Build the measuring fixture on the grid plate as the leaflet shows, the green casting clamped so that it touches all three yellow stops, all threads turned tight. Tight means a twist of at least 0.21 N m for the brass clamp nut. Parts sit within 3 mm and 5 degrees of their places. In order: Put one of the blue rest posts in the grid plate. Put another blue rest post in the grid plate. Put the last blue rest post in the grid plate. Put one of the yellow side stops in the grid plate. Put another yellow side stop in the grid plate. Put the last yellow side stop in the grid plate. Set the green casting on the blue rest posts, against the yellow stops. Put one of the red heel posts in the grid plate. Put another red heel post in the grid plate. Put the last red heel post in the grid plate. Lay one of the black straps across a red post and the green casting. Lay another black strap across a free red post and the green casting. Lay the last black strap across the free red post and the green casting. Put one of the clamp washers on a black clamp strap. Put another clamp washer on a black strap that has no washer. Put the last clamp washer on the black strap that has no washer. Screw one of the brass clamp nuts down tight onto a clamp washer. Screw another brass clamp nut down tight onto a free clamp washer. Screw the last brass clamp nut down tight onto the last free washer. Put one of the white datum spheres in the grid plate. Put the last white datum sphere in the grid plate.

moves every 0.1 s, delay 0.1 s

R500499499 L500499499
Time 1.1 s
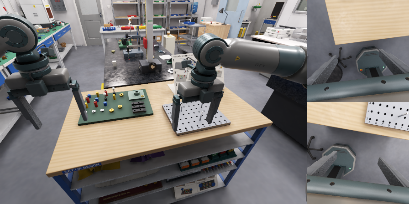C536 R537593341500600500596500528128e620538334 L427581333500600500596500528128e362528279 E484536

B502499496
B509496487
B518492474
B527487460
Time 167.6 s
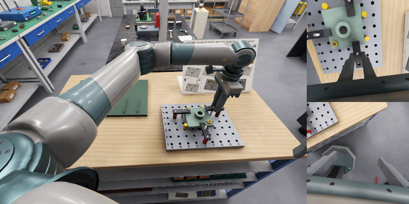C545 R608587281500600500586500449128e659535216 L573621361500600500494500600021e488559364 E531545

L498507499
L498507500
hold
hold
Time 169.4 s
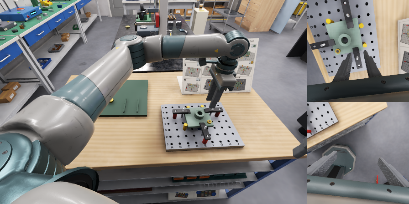C545 R608587281500600500586500449128e659535216 L560611363500600501502499600036e475553368 E531545

L425487511500511500500
L423492511499511501500
L422495510499511501500
L422496510499511501500
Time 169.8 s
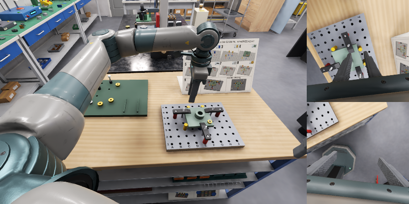C545 R608587281500600500586500449128e660535216 L537608366501600501515499599036e452551370 E531545

L422498511499511501500
L422499511500511501500
L422500511500511501500
L423500510500511501500
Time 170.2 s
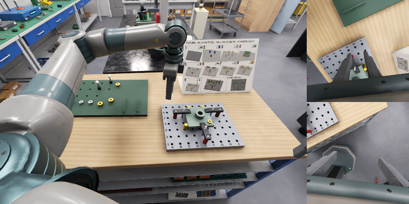C545 R608587281500600500586500449128e660535216 L513608370501600501527499596036e428552368 E531545

L423499510499511501500e429499478
L423499510499511501500e431497474
L423499510500511500500
L423499510500511500500
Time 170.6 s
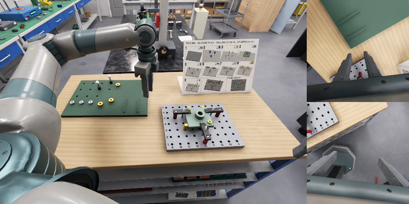C545 R608588281500600500586500449128e660535216 L489608373500600500538500592036e405552360 E531545

L424499511500511500500
L424500511500511501500
L424500510500511501500
L423502510500510501500
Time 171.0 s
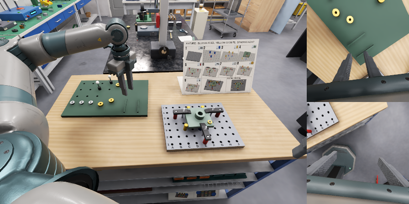C545 R608588281500600500586500449128e660535216 L465608377501600500550500587036e385553347 E531545

L423503510500510501500
L424507510500511501500
L425511510500511501500
L428518510501511501500
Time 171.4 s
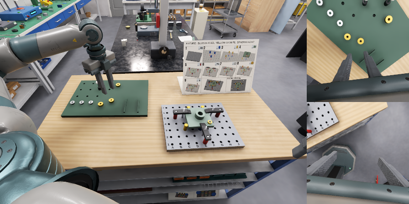C545 R609588282500600500586500449128e660535216 L441611381501600500559500580036e371552333 E531545

L430526509501511501500
L439535508501511500500
L450543506500511500500
L466543504500510501500
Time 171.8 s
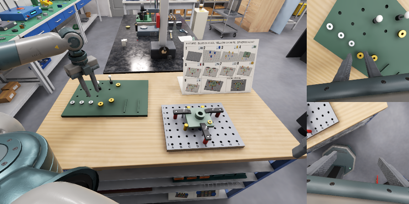C545 R609588282500600500586500449128e661535216 L420621384501600500569500573036e362551321 E531545

L480537502500508501500
L490525500501505501500
hold
hold
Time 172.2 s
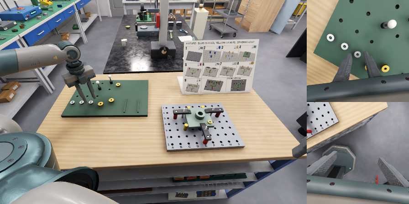C545 R609588282500600500586500449128e661535216 L415631384500600500574500568036e361551320 E531545

hold
L501499499
hold
hold
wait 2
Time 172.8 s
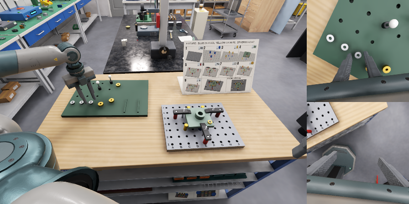C545 R609588282500600500586500449128e660535216 L415631384500600500574500567036e361551320 E531545

L502498498
hold
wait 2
L501499499
hold
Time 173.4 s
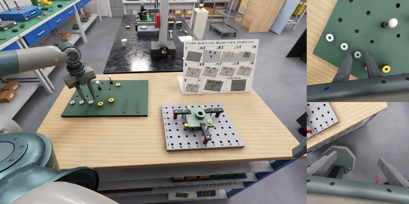C545 R609588282500600500586500449128e661535216 L416631384500600500574500567036e361551320 E531545

hold
L500503498
L500507497
L500508497
L500507498
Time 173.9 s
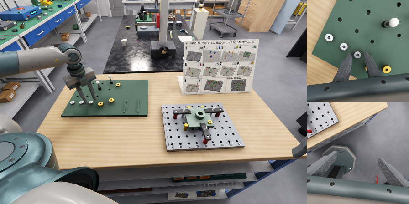C545 R609588282500600500586500449128e660535216 L416633384500600500574500567036e361551320 E531545

L500504499
L500502499
hold
hold
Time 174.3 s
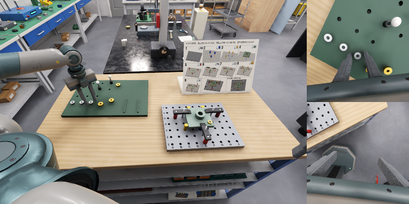C545 R609588282500600500586500449128e660535216 L416635384500600500574500567036e361552320 E531545

hold
L500499499500500500463
hold
hold
hold
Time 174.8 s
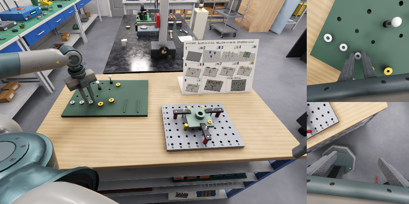C545 R609588282500600500586500449128e660535216 L416635384500600500574500567021e361552320 E531545

L501497498
L501487498
L503475498500499500500
L513460497500496500500
L526451495500493500500
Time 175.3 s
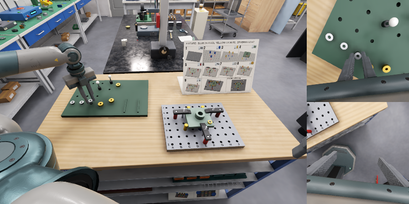C545 R609588282500600500586500449128e661535216 L417629384500600500573500568021e361551320 E531545

L542452492500491500500
L554459490500490500500
L562469489500489500500
Re500501501 L567477488500489500500e532502541
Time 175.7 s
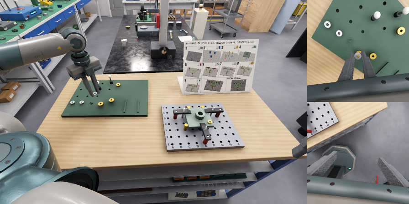C545 R609588282500600500586500449128e660535216 L432615382500600501565500576021e366552327 E531545

L570484487500489500500
L571488487500489500500
L572492487500489500500
L572495487500489499500
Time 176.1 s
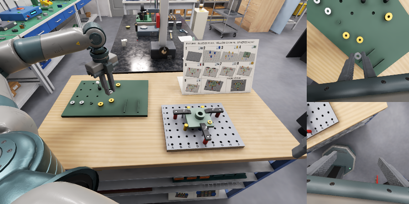C545 R609588282500600500586500449128e660535216 L454611378499600500555500583021e378553341 E531545

L573497487500489499500
L572498487500489499500e557501541
L572499486500489499500
L572498487500489499500
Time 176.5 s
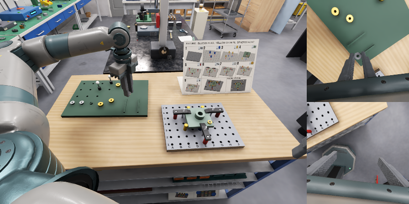C545 R608588281500600500586500449128e660535216 L477611375500600500545500589021e395553354 E531545

L572498487500489499500
L572499487500490500500
L572499487500490500500
L572499487500489499500
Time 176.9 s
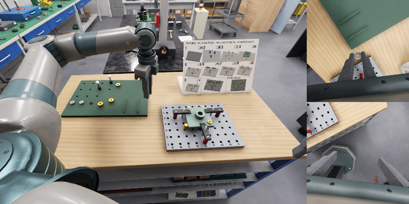C545 R608588281500600500586500449128e660535216 L500611371499600500534500594021e416554364 E531545

L573499487500489499500e570500518
L572499487500489499500e572499514
Re500499500 L572499487501489499500e573497510
L572500487501489499500
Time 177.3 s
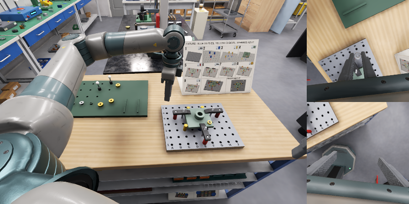C545 R608589281500600500586500449128e660535216 L523611367499600499522501598021e439555370 E531545

L572500487501489499500
L572500487501489499500
L571502487500489499500
L570504488500490499500
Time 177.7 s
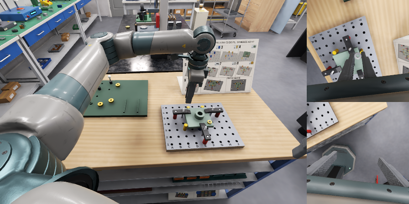C545 R608588281500600500586500449128e660535216 L546611364500600500510500600021e462554370 E531545

L567506489501490499500
L562509490501490499500
L548511491501491499500
L533513494501492499500
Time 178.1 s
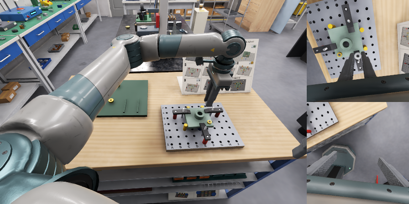C545 R608588281500600500586500449128e659535216 L566614361499600500499500600021e482555366 E531545

L517510497
hold
L501501499
hold
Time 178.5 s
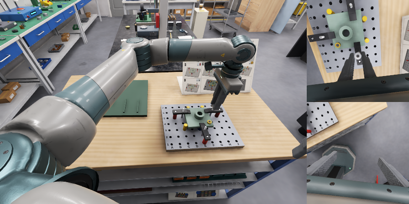C545 R608588281500600500586500449128e660534216 L571617360500600500494500600021e486556365 E531545

hold
hold
hold
hold
L497499500
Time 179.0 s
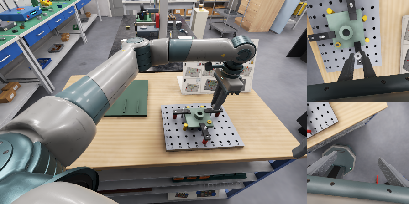C545 R608588281500600500586500449128e660535216 L571617360500600500494500600021e486556365 E531545

L496500501
hold
hold
hold
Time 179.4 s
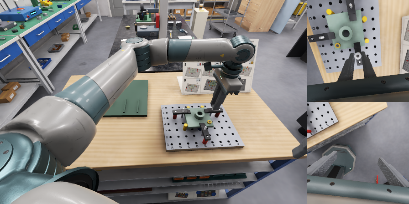C545 R608588281500600500586500449128e660535216 L570617360500600500494500600021e485556365 E531545

hold
L499500500
L499502501
L499505501
L499506500
L499507499
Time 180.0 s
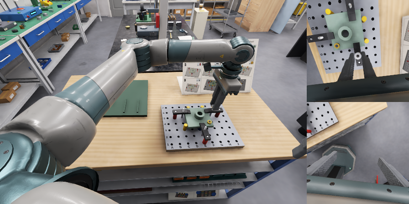C545 R608588281500600500586500449128e660535216 L571618360500600500494500600021e485557365 E531545

L499507499
L498507499
L498506500
L498506500
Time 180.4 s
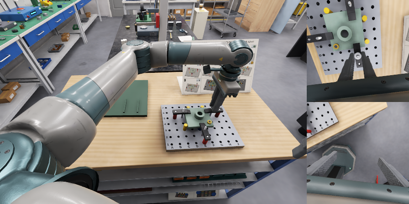C545 R608588281500600500586500449128e660535216 L571621360500600501494499600021e485558365 E531545

L498506500
hold
hold
L499500499
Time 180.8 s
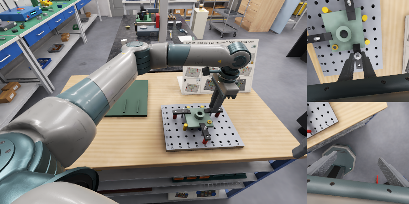C545 R608588281500600500586500449128e660535216 L570622361500600500494500600021e485559365 E531545

hold
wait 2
L499499500500500500515
hold
hold
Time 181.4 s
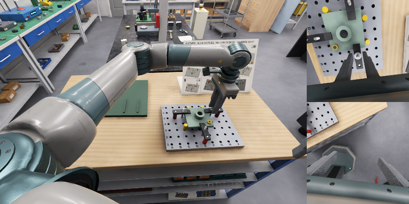C545 R608588281500600500586500449128e660535216 L571622361500600500494500600036e485559365 E531545

L498499499
hold
L498491499
L497480500
L483473502500502500500
L462472505500505500500
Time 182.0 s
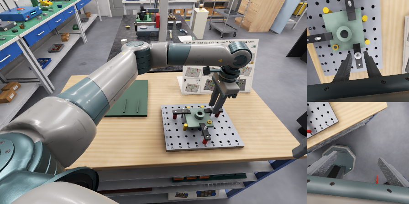C545 R608588281500600500586500449128e660535216 L570619360500600500494500600036e484557365 E531545

L443478508500508500500
L431485509499509500500
L427490510499510500500
L426494510499510500500
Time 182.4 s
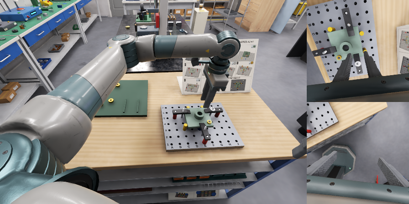C545 R608588281500600500586500449128e660535216 L554613363501600501502499600036e466555369 E531545

L426496510500510501500
L425497509500511501500
L425498510500511501500
L425499510499511501500e427499492
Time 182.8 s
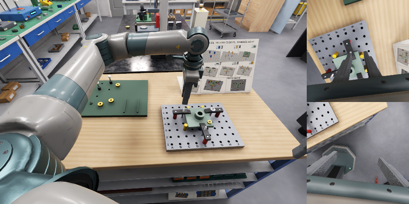C545 R608588281500600500586500449128e660535216 L531611366501600501514499599036e443555370 E531545

Re500503503 L425500510499510501500
L425500509499510501500e431498485
Re500504502 L426500509500510501500e431499482
L426498509500510501500e432496477
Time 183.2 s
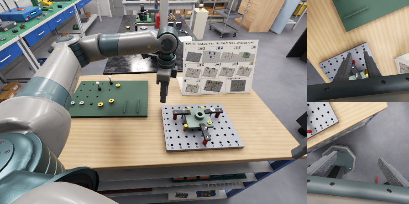C545 R608588281500600500586500449128e660535216 L507611370500600500525500597036e420554365 E531545

L426498509500510500500
L426500509500510500500
L426500509500511500500
L427499509500511501500
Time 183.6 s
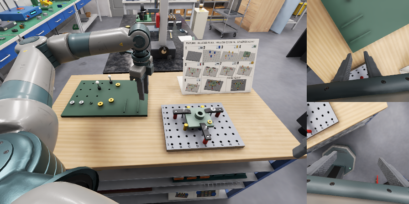C545 R608588281500600500586500449128e660535216 L484611373501600500536499593036e398554356 E531545

L427499509500510501500
L427499509500510501500
L426499509500510501500
L426500509500510501500
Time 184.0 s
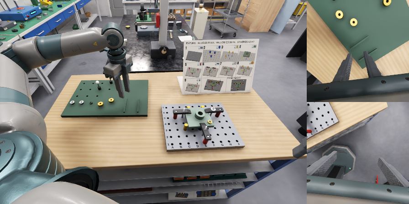C545 R608588281500600500586500449128e660535216 L461611376501600500547499588036e380553342 E531545

L426501509500510501500
L427503509500510501500
L427505509500511501500
L428508509500511501500
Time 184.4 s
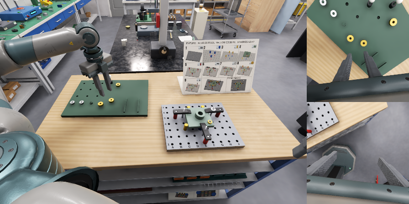C545 R609588282500600500586500449128e660535216 L438612379500600500557500582036e367552328 E531545

L429514509500511500500
L430520509500510500500
L438528508501510500500
L447536506501510501500
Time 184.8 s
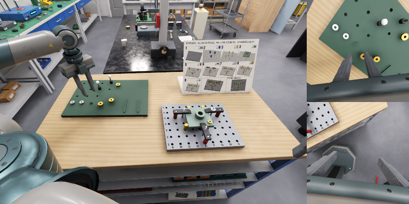C545 R609588282500600500586500449128e661535216 L415617383501600499566500575036e359550317 E531545

L463537504501509501500
L477533502501508501500
L489522500
L496512499
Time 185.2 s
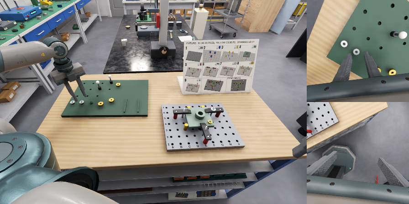C545 R609588282500600500586500449128e661535216 L403629384501600500573500568036e358549313 E531545

hold
hold
hold
hold
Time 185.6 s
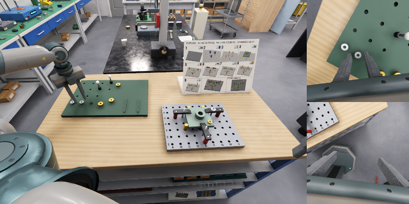C545 R609588282500600500586500449128e661535216 L403631384500600500574500567036e358549313 E531545

hold
hold
L502498498
L503498498
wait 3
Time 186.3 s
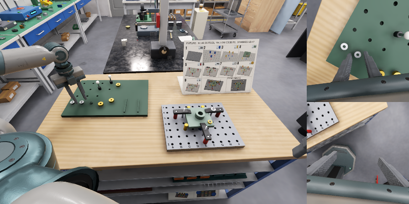C545 R609588282500600500586500449128e661535216 L403631384500600500574500567036e358549313 E531545

hold
L500503498e502494503
L499507498e501495503
L499509498
L499509498
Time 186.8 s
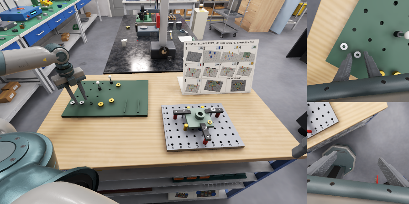C545 R609589282500600500586500449128e661535216 L403634384500600500574500567036e358549314 E531545

hold
hold
hold
L501499498
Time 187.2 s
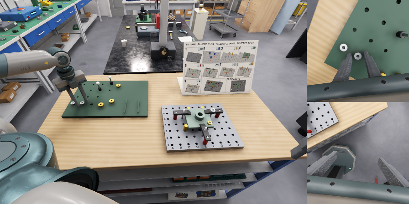C545 R609589282500600500586500449128e661536216 L403636384500600500574500567036e358549314 E531545

hold
hold
L500499499500500500463
hold
hold
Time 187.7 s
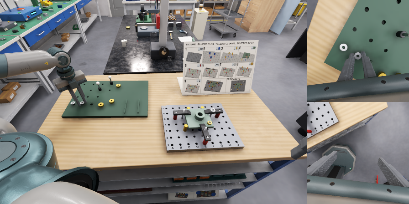C545 R609589282500600500586500449128e661536216 L403636384500600500574500567021e358549314 E531545

hold
L500497498
L501487498500501500500
L503474498
L513460495500504500500
L526451490500506500500
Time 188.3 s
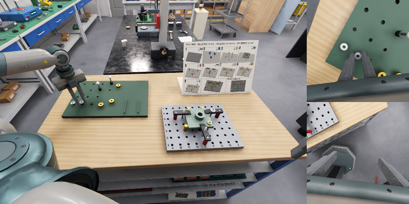C545 R609589282500600500586500449128e661536216 L404632384500600500575500567021e358549313 E531545

L541452485500507500500
L553458481500508500500
L562469478500508500500
L566477477500508500500
